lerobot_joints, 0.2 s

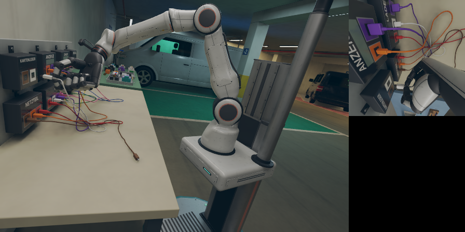R joints 39 21 95 32 78 59, 687 -211 1054, 79 61 -8, -10 -1 -100, 0, tips 24 53 155, 27 77 158, 9 63 89, -15 61 80, -31 59 72. Torso joints 448. Base. Camera 647 534 1210, -50 -80 -31, -86 47 18
{"j1.pos": 39.4, "j2.pos": 20.7, "j3.pos": 94.8, "j4.pos": 31.6, "j5.pos": 77.9, "j6.pos": 58.7, "grip.pos": 0, "thumb_x.pos": 23.6, "thumb_y.pos": 53.4, "thumb_z.pos": 155.3, "index_x.pos": 26.7, "index_y.pos": 76.6, "index_z.pos": 157.7, "middle_x.pos": 9.3, "middle_y.pos": 63.4, "middle_z.pos": 89.4, "ring_x.pos": -14.8, "ring_y.pos": 60.8, "ring_z.pos": 79.6, "little_x.pos": -31.0, "little_y.pos": 59.3, "little_z.pos": 72.4, "t1.pos": 447.6, "forward.pos": 0.0, "left.pos": 0.0, "turn_left.pos": 0.0}

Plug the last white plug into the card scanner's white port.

{"j1.pos": 39.6, "j2.pos": 22.9, "j3.pos": 90.9, "j4.pos": 28.4, "j5.pos": 82.1, "j6.pos": 60.1, "grip.pos": 0, "thumb_x.pos": 26.7, "thumb_y.pos": 73.1, "thumb_z.pos": 144.6, "index_x.pos": 30.1, "index_y.pos": 57.0, "index_z.pos": 145.3, "middle_x.pos": 9.3, "middle_y.pos": 63.5, "middle_z.pos": 89.4, "ring_x.pos": -14.3, "ring_y.pos": 60.7, "ring_z.pos": 79.5, "little_x.pos": -30.3, "little_y.pos": 59.2, "little_z.pos": 72.5, "t1.pos": 447.6, "forward.pos": 0.0, "left.pos": 0.0, "turn_left.pos": 0.0}
